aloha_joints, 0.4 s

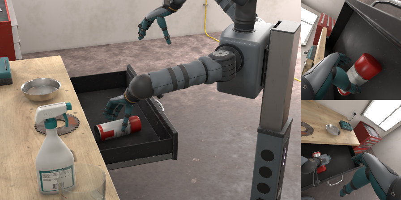R joints 128 13 -86 104 -88 94 -89, 380 45 373, 0 0 -100, 100 0 0, 96, tips 15 -12 123, 21 106 124, 4 106 125, -13 107 122, -28 104 102. L joints 84 51 -113 112 31 -50 46, 473 174 51, 18 32 -93, -81 58 4, 89, tips 15 5 124, 21 -98 126, 4 -99 126, -13 -100 121, -28 -96 107. Torso joints 688. Camera -418 1624 1041, 41 -79 -46, -89 -46 0
[1.462, 0.892, -1.976, 1.951, 0.536, -0.874, 0.803, 0.92, 0.015, 0.005, 0.124, 0.021, -0.098, 0.126, 0.004, -0.099, 0.126, -0.013, -0.100, 0.121, -0.028, -0.096, 0.107, 2.239, 0.225, -1.505, 1.816, -1.535, 1.634, -1.549, 1.00, 0.015, -0.012, 0.123, 0.021, 0.106, 0.124, 0.004, 0.106, 0.125, -0.013, 0.107, 0.122, -0.028, 0.104, 0.102, 0.688]

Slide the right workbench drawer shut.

[1.643, 0.903, -1.926, 2.169, 0.734, -1.118, 0.907, 0.92, 0.015, 0.006, 0.124, 0.021, -0.099, 0.126, 0.004, -0.099, 0.126, -0.013, -0.099, 0.122, -0.028, -0.099, 0.105, 2.239, 0.226, -1.505, 1.816, -1.534, 1.635, -1.551, 1.00, 0.015, -0.012, 0.123, 0.021, 0.106, 0.124, 0.004, 0.106, 0.125, -0.013, 0.107, 0.122, -0.028, 0.104, 0.102, 0.687]
